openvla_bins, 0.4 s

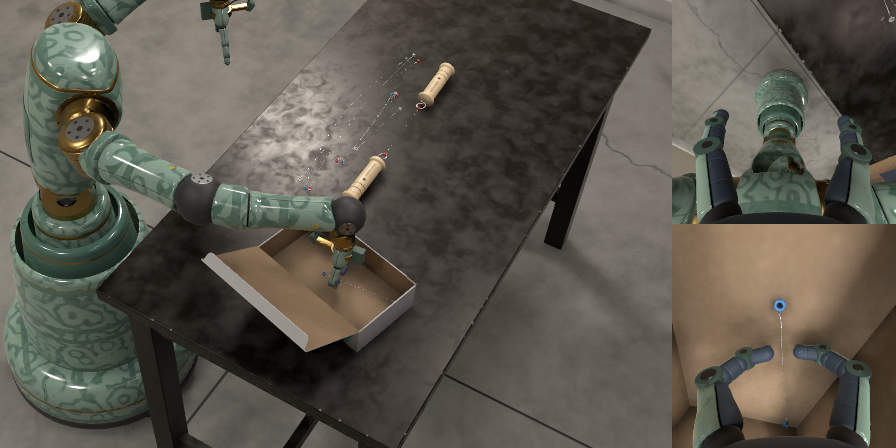R 7 102 1843, -7 68 73, 41 -65 64, 13, tips 0 -13 84, 0 12 85. L -221 -351 1952, -3 64 76, 25 75 -62, 83, tips 0 50 96, 0 -49 97. Camera 1477, 3 -65 -76

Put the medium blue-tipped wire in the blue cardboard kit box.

114 100 121 135 96 89 40 128 128 128 128 128 128 128 128 128 128 128 128 255 128 128 128 128 128 128
